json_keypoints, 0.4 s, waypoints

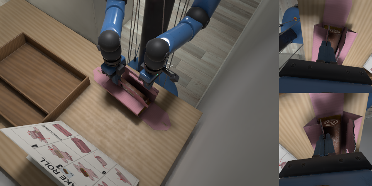R 424 -177 968, 8 10 -99, -81 58 -1, 5. L 458 -39 1006, 1 -1 -100, 81 -59 1, 1. Base. Camera 883 -102 1722, -47 4 -88, -7 99 8
{"right": {"points": [414.6, -188.7, 1086.8, 434.7, -184.4, 967.9, 414.1, -169.5, 967.6]}, "left": {"points": [456.8, -37.2, 1125.7, 466.1, -44.9, 1005.8, 449.0, -32.4, 1005.5]}, "base": [0.0, 0.0, 0.000]}

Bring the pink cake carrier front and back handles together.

{"right": {"points": [413.7, -189.1, 1085.2, 431.0, -182.7, 966.2, 414.7, -171.1, 966.1]}, "left": {"points": [457.8, -36.7, 1125.5, 483.3, -56.2, 1005.5, 431.7, -18.6, 1005.5]}, "base": [-0.1, 0.0, 0.000]}
